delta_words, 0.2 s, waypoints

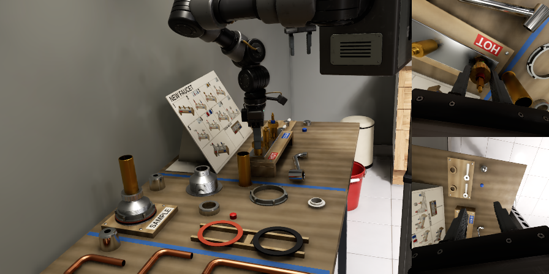R 340 237 1564, 0 100 0, 100 0 -2, 50. L 120 458 1210, 0 100 0, -15 0 -99, 36. Base. Camera 553, -3 33 94, 99 10 0

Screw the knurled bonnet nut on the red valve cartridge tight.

R right 0 tipaway 0 L right 0 cw 16 open 15 B500500500
